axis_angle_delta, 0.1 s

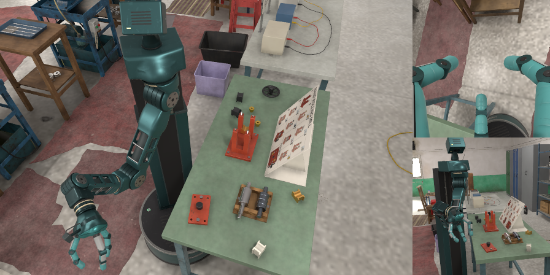R 525 -319 274, 66 -6 -75, -67 -50 -55, 73, tips 0 -45 153, 38 22 153, -39 22 152. Base. Camera 960 -72 1233, -64 17 -75, 28 96 -2

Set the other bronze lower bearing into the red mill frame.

position: 0.0 0.0 0.0; gripper: 7.3; thumb: 0.0 0.0 0.0; index: 0.0 0.1 0.0; middle: 0.0 0.0 0.0
base: 0.0 0.0 5.5
